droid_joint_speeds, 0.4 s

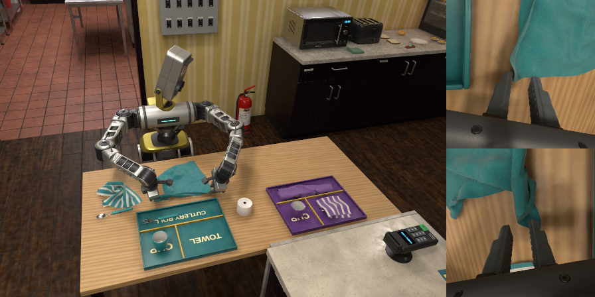R joints 93 24 -91 62 -65 105 -51, 485 -136 38, -41 15 -90, 91 7 -41, 22. L joints 98 20 -104 52 124 -102 119, 504 140 30, -42 -16 -89, -91 8 41, 22. Torso joints 290. Base. Camera 1707 -229 1178, -77 26 -58, 29 95 4

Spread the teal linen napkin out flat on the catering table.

[0.26, 0.03, -0.08, 0.18, 0.08, -0.05, 0.42, 0.80, 0.17, 0.04, 0.05, 0.12, -0.10, 0.00, -0.25, 0.80, -0.002, 0.000, 0.000, 0.000]
